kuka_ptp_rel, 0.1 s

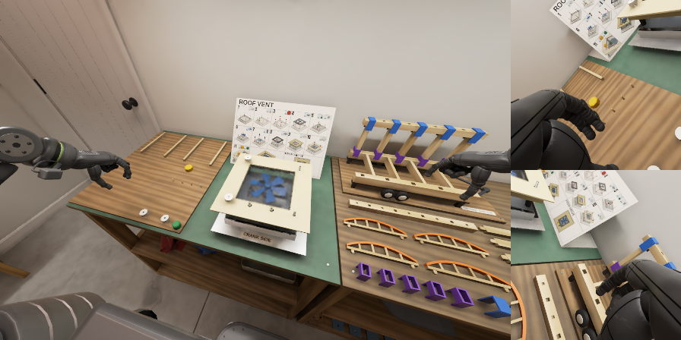R joints 119 72 -112 92 110 -60 -19, 537 -364 228, 0 0 -100, 82 57 0, 46, tips 13 -1 105, 13 79 105, 5 36 62, -8 34 55, -18 33 50. L joints 110 113 -95 113 97 -69 -15, 357 493 190, 0 -1 -100, -97 26 0, 36, tips 13 -15 104, 20 -64 105, 5 -64 105, -9 -34 55, -18 -33 49. Torso joints 727. Base. Camera 132 21 543, 71 19 -68, 26 -97 0

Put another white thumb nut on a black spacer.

R: PTP_REL {A1 -0.02, A2 -0.02, A3 0.00, A4 -0.05, A5 0.02, A6 0.01, A7 -0.03}
R: GRIP(45.8)
L: PTP_REL {A1 -1.53, A2 0.02, A3 -3.15, A4 -0.06, A5 -1.20, A6 4.45, A7 -0.77}
L: GRIP(36.4)
